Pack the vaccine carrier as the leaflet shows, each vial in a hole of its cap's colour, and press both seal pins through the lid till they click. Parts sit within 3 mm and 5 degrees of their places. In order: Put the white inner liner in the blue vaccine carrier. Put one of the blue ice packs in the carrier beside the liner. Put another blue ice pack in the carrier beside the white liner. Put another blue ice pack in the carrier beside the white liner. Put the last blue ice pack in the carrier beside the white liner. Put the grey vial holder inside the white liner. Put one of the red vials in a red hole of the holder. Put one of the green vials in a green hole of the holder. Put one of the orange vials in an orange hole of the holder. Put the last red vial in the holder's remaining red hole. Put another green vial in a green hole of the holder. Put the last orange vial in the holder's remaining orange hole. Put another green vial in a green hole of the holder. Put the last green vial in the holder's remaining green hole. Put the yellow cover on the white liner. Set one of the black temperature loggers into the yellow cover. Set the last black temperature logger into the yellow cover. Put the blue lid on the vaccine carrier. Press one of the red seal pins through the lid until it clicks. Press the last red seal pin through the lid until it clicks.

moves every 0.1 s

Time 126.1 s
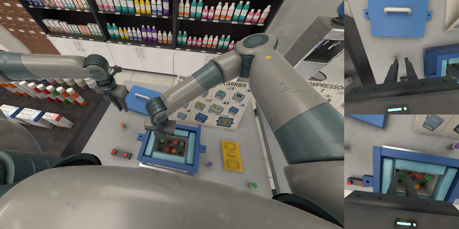C558 R486650304498600500598502481021e561552332 L432633339500600500598500480023e355548310

R501499499
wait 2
R500500499
R500502498
R499505498
R499506498500500501500
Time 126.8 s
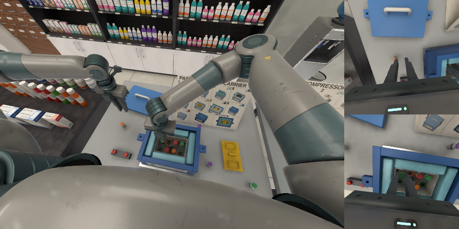C558 R486650304498600500598502481021e561552332 L432633339500600500598500480023e355548310

R499507498
R500507498
R500507498
R500507499
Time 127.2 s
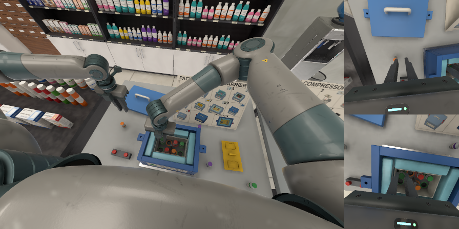C558 R485653304497600500598502481021e561555332 L432633339500600500598500480023e355548310

R500507499
R501507499
R501507499
R501507499
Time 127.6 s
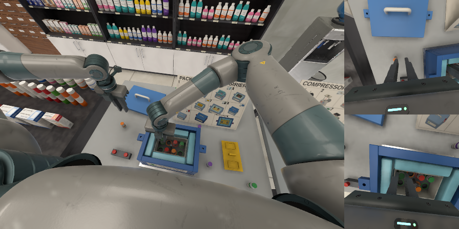C558 R485655304497600500598502481021e561556332 L432633339500600500598500480023e355548310

R501507499
hold
hold
R501499499
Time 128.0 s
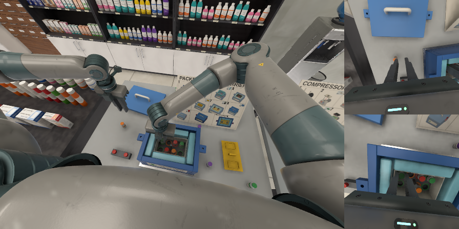C558 R485657304497600500598503481021e560558331 L432633339500600500598500480023e355548311

hold
hold
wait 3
R500499499500500500510
R500499499500500500503
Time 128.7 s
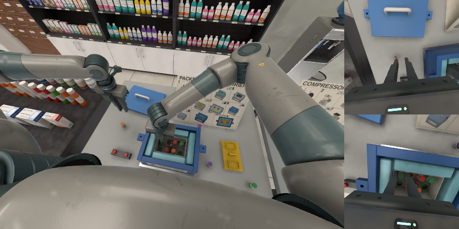C558 R485657304498600500598502481030e561558331 L432633339500600500598500480023e355548311

hold
hold
hold
hold
R501488498 L496505497500499500512
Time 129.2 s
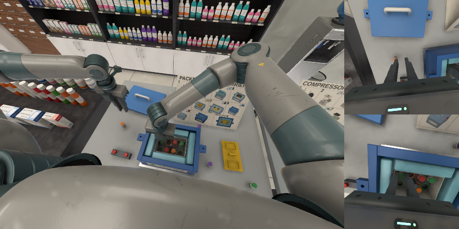C558 R485657304498600500598502481024e560558331 L432633339500600500598500480023e355548310

R502475498 L490512495500498500500
R509456499 L481524491500496500500
R519444500 L474533488500494500500
R540446502 L471540487500493500500
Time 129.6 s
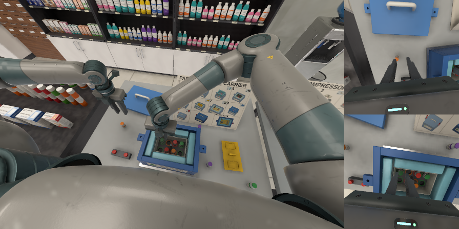C558 R487646304497600500598503481024e564550332 L428639338500600500599500484035e352550306

R560457503 L472543487501493500500
R576472503500500499500e578471485 L480538490501495500500
R584483504e584478478 L488531493
R587489504e588482471 L494519496
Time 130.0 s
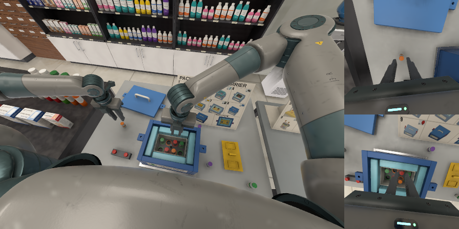C558 R504635305497600501598503481024e586540328 L421651335500600500599500490035e348555301

R588491504e590485463
R588492503e590487455
R588492503e588488447
R588492503500500498500
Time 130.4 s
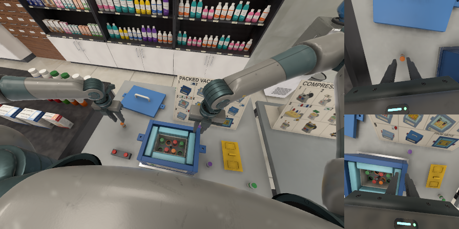C558 R534633307498600501598502481024e614535315 L419655334500600501600500490035e348556300

R588492504
R588492503
R588493504e570496421
R586493503e560498420
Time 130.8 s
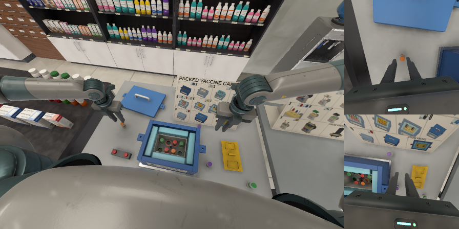C558 R561631309499600501598502481024e640534292 L419655334500600501600500490035e348556300

R580496503e549501425
R562505502
R542513501
R523513501500500498500
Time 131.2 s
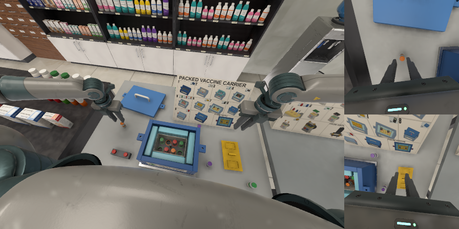C558 R582631310498600501598502481024e653534272 L419654335500600501600500490035e347556300

R511509500 L500500500
hold
hold
hold
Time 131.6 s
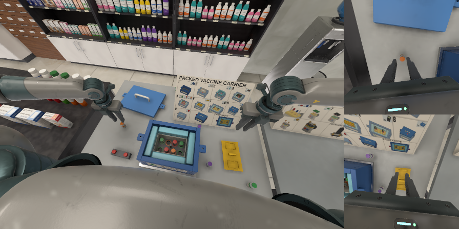C558 R585633310500600500598500481024e654536270 L419654335500600501600500490035e347556300

hold
hold
R500500500
R499500500 L501499499
hold
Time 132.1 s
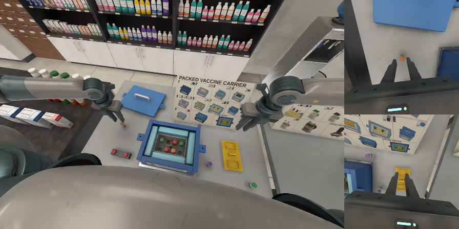C558 R585633310500600500598500481024e654536271 L419654335500600501600500490035e347556300

hold
R500499499
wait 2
L500503498
L501508498499500500500
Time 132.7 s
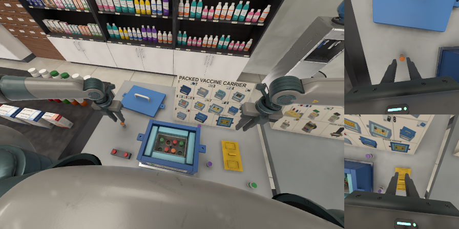C558 R584633310500600501598500481024e654536271 L419655334500600501600500490035e348556300

L501515497
L501519498
L500521498e506505509
L500519498
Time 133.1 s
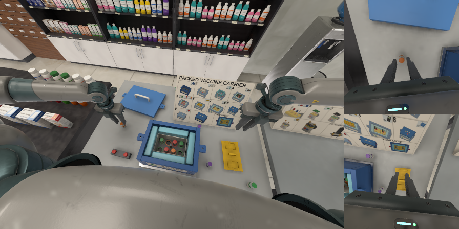C558 R584633310500600501598500481024e654536271 L420660334500600500600500490035e349558302

L500513499
hold
hold
L500501499500500500478
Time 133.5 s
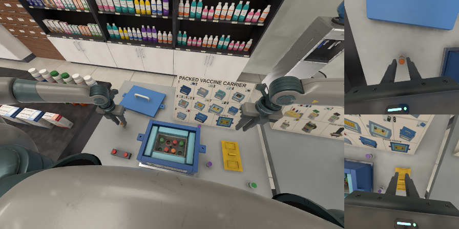C558 R584633310500600501598500481024e654536271 L420664334500600500600500490035e350559303

L500500499
hold
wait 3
L501492499501500500490
L501483499
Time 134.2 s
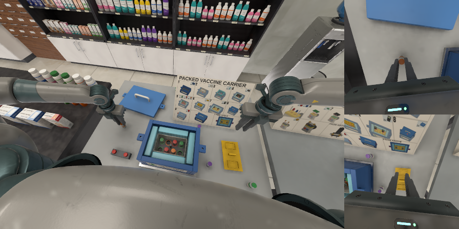C558 R584633310500600500598500481024e654536271 L419663334500600500600500490020e350559303

L500470499
R500499499 L500462499
L500463499
L500469499
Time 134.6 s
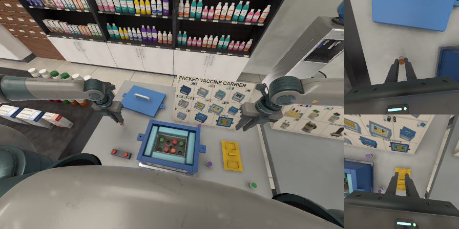C558 R584633310500600501598500481024e654536271 L420654334500600501600500490020e347555300

L500480499
L500489499
hold
hold
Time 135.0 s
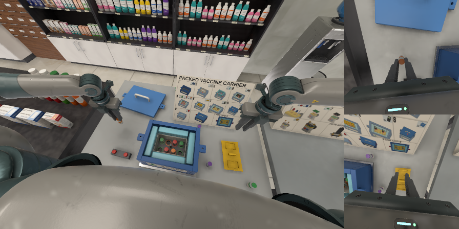C558 R584633310500600500598500481024e654536271 L420649334500600500600500490020e347554299

hold
B500501499
B498506491
B495515475
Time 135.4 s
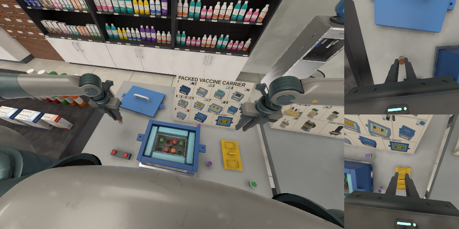C558 R584633310500600500598500481024e653536273 L419649334500600500600500490020e346554298

B493526458
B491535445
L497500499 B489541437
B489543434
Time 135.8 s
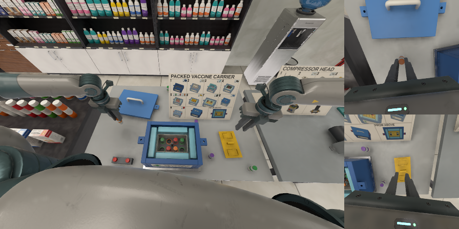C558 R584633310500600501598500481024e653536271 L419649334500600500600500490020e346554299

B490540436
B491534444
B493526458
B496516475
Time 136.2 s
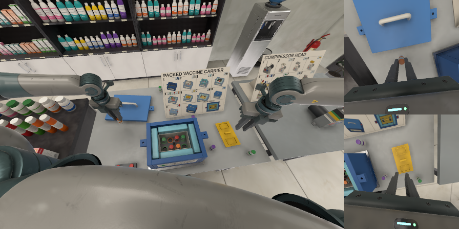C558 R585633311500600501598500481024e655536271 L420649334500600500600500490020e348554300

hold
hold
hold
hold
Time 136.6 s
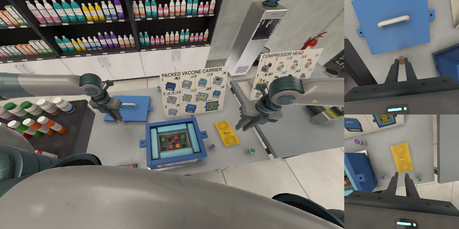C558 R584633310500600500598500481024e653536271 L419649334500600500600500490020e346554299

hold
hold
hold
hold
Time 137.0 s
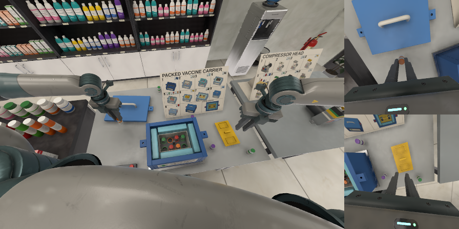C558 R584633310500600501598500481024e654536271 L420649334500600500600500490020e347554299

hold
L509492498500499500500
L520484497500498500500
L536472496500497500500
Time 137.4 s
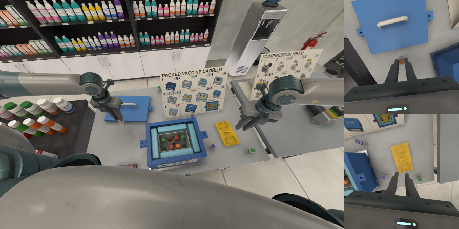C558 R584633310500600501598500481024e654536271 L423646334500600501600500492020e348554301

L550463494500496500500
L561456492500495500500
L567453490500494500500e546480558
L571453487500494500500e555476562
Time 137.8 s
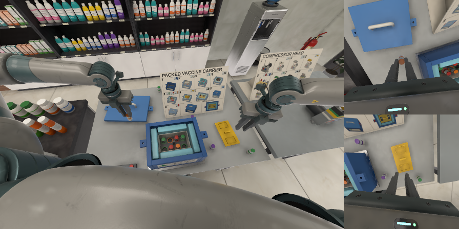C558 R584633310500600500598500481024e654536271 L441633332500600501600500497020e357550314

L573456483500493500500e564473563
L574462477499493500500
L575468472499493500500
L575476466499493500500
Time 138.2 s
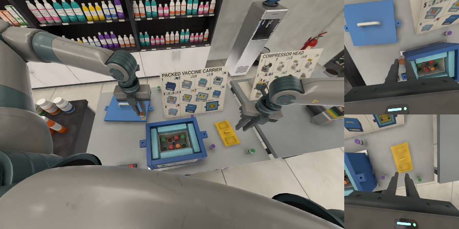C558 R584633310500600500598500481024e653536271 L464621325499600501600501505020e378542334

L575483462500493500500
L574493457500493499500
L570504456500494499500e603501535
L558526461500495499500
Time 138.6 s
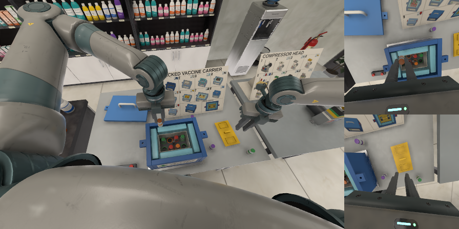C558 R584633310500600500598500481024e653536271 L487620313499600501599501512020e409539349

L543548470
L525565481499498499500
L512572490
L503564496
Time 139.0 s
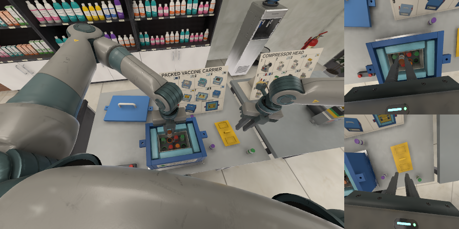C558 R584633310500600501598500481024e653535271 L495639307499600500599501514020e427553353

L499550498
L499531499
hold
hold
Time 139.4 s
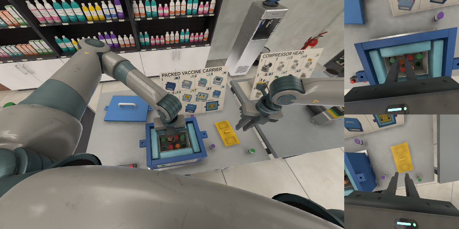C558 R584633310500600501598500481024e653535271 L496649307500600500599500514020e427563352

hold
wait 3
L498499499
hold
L497499499
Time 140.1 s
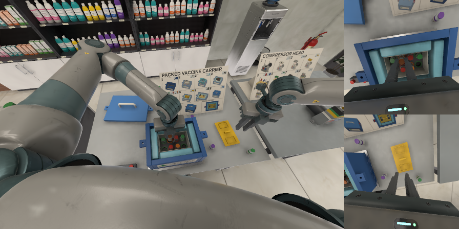C558 R584633310500600501598500481024e653535271 L495649307500600500599500514020e427564352

hold
hold
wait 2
L499501499
L500503499
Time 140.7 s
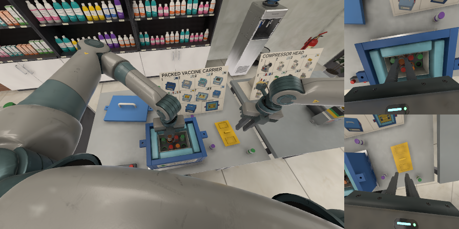C558 R584633310500600501598500481024e653535271 L495649307500600500599500514020e427564352

L500506498
L500507498500499500500
L499507498
L499507498
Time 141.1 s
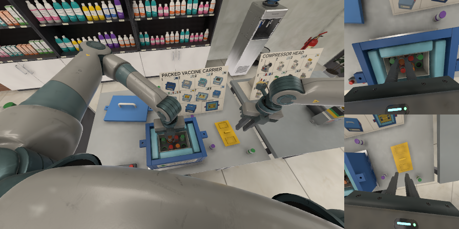C558 R584633310500600501598500481024e653535271 L495651306500600500599500514020e427565352

L499507498
L499507499
L499507499
L499507500
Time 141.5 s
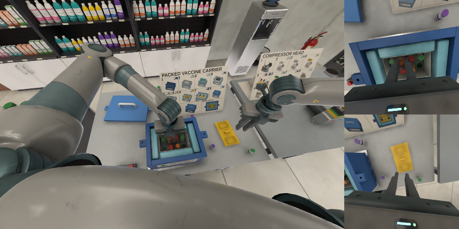C558 R584633310500600501598500481024e653535271 L495654306499600500599501515020e427567352

L499507499
L499507499
L499507499
hold
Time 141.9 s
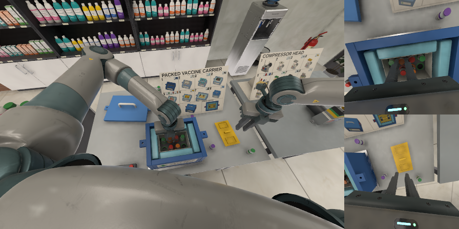C558 R584633310500600501598500481024e653535271 L495656306499600500599501515020e427569351

hold
L499499499
hold
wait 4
L499500500500500500510
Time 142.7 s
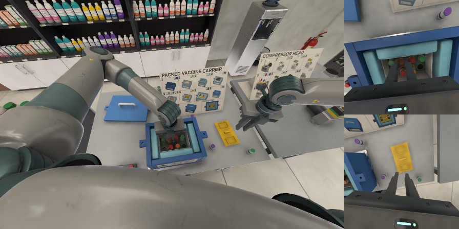C558 R584633310500600501598500481024e653535271 L495656306500600500599500515020e427570351

L499500500500500500503
hold
L499499499
hold
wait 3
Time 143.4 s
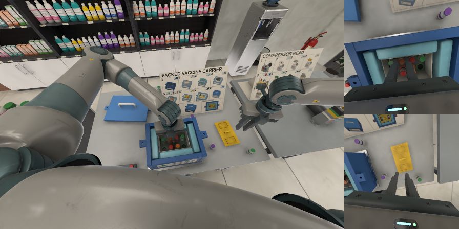C558 R584633310500600501598500481024e653535271 L495656306499600500599501515023e427569351

R505503494500499500512 L499489499
R513508489500497500500 L499477500
R525515480500495500500e517520466 L495459504
R535522472500493500500e523528450 L489446509
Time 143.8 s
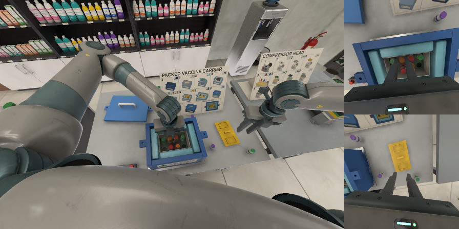C558 R588635308500600501599500483036e656538266 L495651306500600500599500515023e427565352

R544527465500491500500e524532437 L477445522
R548530462500490500500e522535429 L464453535
R548532463500490499500 L452467547
R543533466500491499500 L445478554
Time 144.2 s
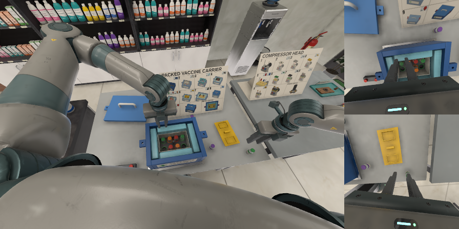C558 R603646296499600500600501494036e662548246 L484635318500600500599500515023e411551350

R532531475500493499500 L442485557
R520527484 L442487558
R510518492 L442488558
L442489558501500500500
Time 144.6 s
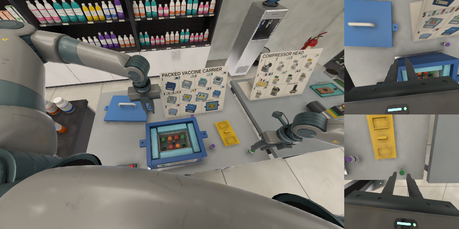C558 R610653291500600500600500499036e665552235 L469631334500600500599500515023e386546340

L443491556
L447493552e461494471
L459502540
L472511527
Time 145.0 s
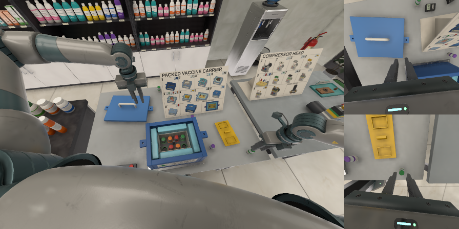C558 R611654291500600500600500499036e665553235 L452630352500600500599500515023e373544330

R500500499 L485512514
hold
L498503501
hold
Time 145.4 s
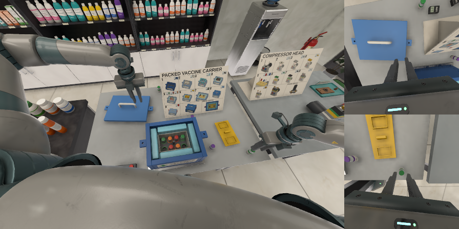C558 R611655291500600500600500499036e665553234 L450633355500600500599500515023e371546329

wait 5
L500500499
hold
hold
R499503500
